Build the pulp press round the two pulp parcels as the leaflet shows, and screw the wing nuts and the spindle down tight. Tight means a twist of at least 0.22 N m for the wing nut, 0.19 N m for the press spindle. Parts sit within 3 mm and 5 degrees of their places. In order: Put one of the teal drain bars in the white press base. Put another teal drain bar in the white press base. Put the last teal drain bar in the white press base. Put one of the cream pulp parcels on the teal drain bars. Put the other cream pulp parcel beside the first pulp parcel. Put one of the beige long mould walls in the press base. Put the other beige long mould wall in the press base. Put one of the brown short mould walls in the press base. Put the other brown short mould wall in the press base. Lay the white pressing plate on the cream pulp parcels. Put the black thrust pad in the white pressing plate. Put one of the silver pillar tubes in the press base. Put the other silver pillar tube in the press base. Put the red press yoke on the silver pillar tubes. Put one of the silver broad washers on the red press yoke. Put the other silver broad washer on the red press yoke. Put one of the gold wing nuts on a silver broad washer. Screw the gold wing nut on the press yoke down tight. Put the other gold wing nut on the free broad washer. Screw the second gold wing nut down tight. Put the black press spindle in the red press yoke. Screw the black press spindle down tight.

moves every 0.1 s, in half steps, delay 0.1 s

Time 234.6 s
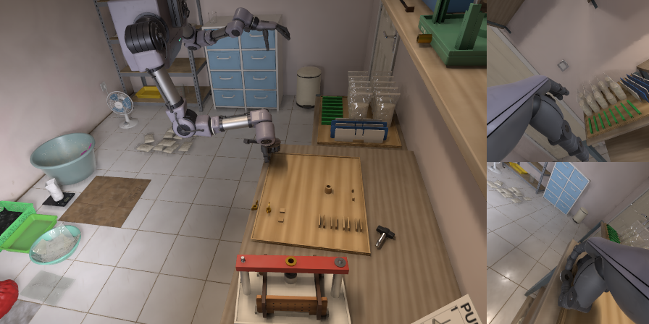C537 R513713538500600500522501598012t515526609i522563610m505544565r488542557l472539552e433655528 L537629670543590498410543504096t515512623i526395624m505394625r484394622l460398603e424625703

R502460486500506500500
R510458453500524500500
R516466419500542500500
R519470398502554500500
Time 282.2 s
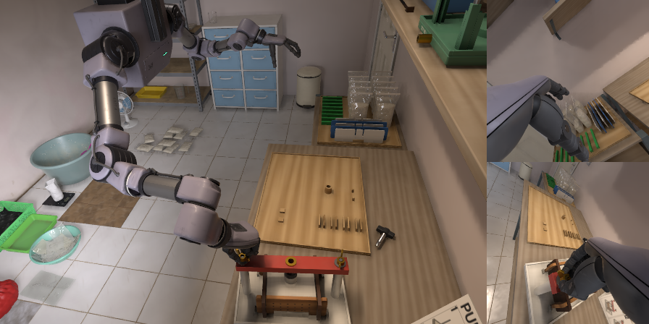C537 R488668378502600495578502562010t515534624i521558625m505559625r488543556l472540551e409618415 L541629608542590491412543520096t515512623i526395624m505394625r484394622l460398603e435625660

R502504498500580500500t505537482
R504502499500598500500r500500499
R504502499498600498500m500481490l500500499
R504502499498596498500t504530486i499488495m500484492
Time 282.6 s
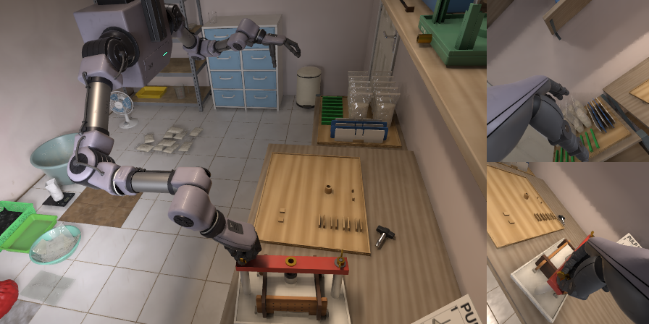C537 R488668378498600495600503507009t514534624i521557625m505559625r488543556l472540552e395619414 L541629608541591491412543520096t515512623i526395624m505394625r484394622l460398603e435625660

R504502499498566498500t501512496i500496498m500494497r500500501l500500499
Rt500500499i500501500m500501500l500500501
Rt501500500l500500501
Ri500502501m500501500
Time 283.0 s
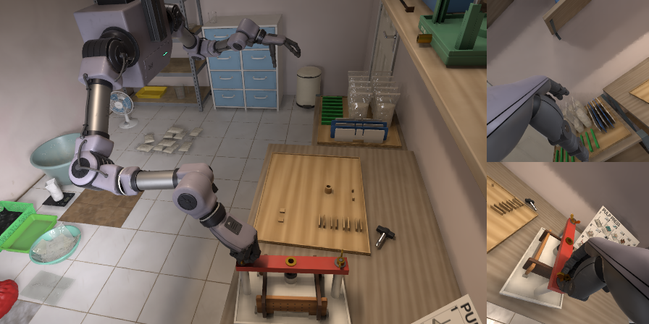C537 R489668378497600495595501470012t514532624i521558624m505560625r488543557l472540551e392624419 L541629608542590491412543520096t515512623i526395624m505394625r484394622l460398603e435625660

R500500498t500501500i500502500m500501500
Rt500499499i500503500m500503500
Rt500495499i501507500m500506500r500499502l500499502
Rt500491499i501510500m500509500r500499505l500499504
Rt501488500i501512500m500511500r500498507l501498505
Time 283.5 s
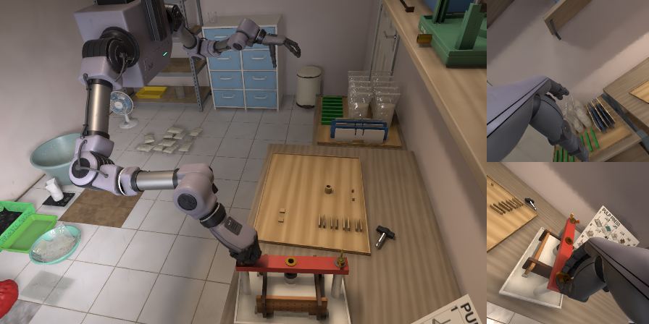C537 R489668378497600495595501470018t514530624i522562625m505563625r488543557l472540552e392624419 L541629608542590491412543520096t515512623i526395624m505394625r484394622l460398603e435625660

Rt501489501i501512501m500512501r500498506l500498505
Rt500490501i501512501m500512501l500499504
Rt500492500i501509500m500509500r500499502
Rt500495500
